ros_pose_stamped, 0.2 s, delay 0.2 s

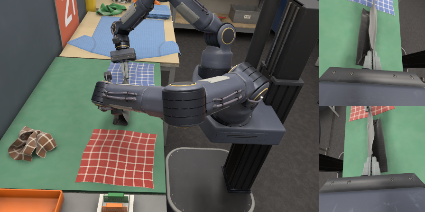R 474 -121 833, -17 67 -72, 97 0 -23, 2. L 471 90 821, -16 -67 -72, -98 0 22, 2. Base. Camera 384 875 1443, -6 -79 -61, -100 2 7
right_pose: {position: {x: 0.4744, y: -0.1209, z: 0.8328}, orientation: {x: -0.685, y: -0.626, z: -0.178, w: 0.327}}
right_gripper: {position: 0.0018}
left_pose: {position: {x: 0.4709, y: 0.0898, z: 0.8212}, orientation: {x: 0.683, y: -0.629, z: 0.179, w: 0.325}}
left_gripper: {position: 0.0019}
base: {forward: 0.0000, left: 0.0000, turn_left: 0.000}

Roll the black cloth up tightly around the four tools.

right_pose: {position: {x: 0.5011, y: -0.1219, z: 0.8199}, orientation: {x: -0.700, y: -0.589, z: -0.104, w: 0.391}}
right_gripper: {position: 0.0000}
left_pose: {position: {x: 0.4921, y: 0.0912, z: 0.8125}, orientation: {x: 0.697, y: -0.594, z: 0.107, w: 0.387}}
left_gripper: {position: 0.0000}
base: {forward: -0.0001, left: 0.0000, turn_left: 0.000}
